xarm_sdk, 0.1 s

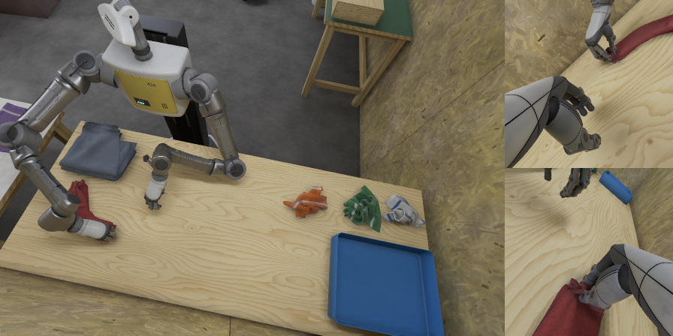R 678 -78 19, 0 -3 -100, 7 100 -3, 5, tips 16 38 136, 26 59 137, 7 59 137, -12 55 132. L 499 98 71, 0 0 -100, -98 21 0, 43, tips 14 -21 134, 25 -80 135, 6 -81 135, -11 -81 131. Base. Camera 766 506 1150, -43 -1 -90, -17 98 8
right.set_servo_cartesian([678.3, -78.4, 19.1, -178.1, 0.2, 175.9])
right.set_gripper_position(39)
right.move_thumb(16.3, 37.9, 135.8)
right.move_index(25.6, 58.5, 137.0)
right.move_middle(6.6, 59.0, 136.7)
right.move_ring(-11.5, 55.4, 131.8)
left.set_servo_cartesian([498.8, 98.2, 70.9, -179.9, -0.2, -101.9])
left.set_gripper_position(354)
left.move_thumb(13.8, -21.2, 133.6)
left.move_index(25.2, -80.4, 135.3)
left.move_middle(6.4, -80.7, 135.1)
left.move_ring(-11.3, -81.2, 131.4)
base.move(0.0, 0.0, 0.0)

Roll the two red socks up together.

right.set_servo_cartesian([677.9, -80.4, 14.0, -178.0, 0.0, 176.0])
right.set_gripper_position(0)
right.move_thumb(19.3, 62.9, 126.8)
right.move_index(22.5, 42.5, 131.0)
right.move_middle(6.6, 51.0, 132.7)
right.move_ring(-11.5, 51.3, 131.7)
left.set_servo_cartesian([499.2, 97.8, 70.7, -180.0, -0.1, -101.9])
left.move_thumb(13.9, -21.0, 133.7)
left.move_middle(6.4, -80.3, 135.0)
left.move_ring(-11.3, -81.3, 131.4)
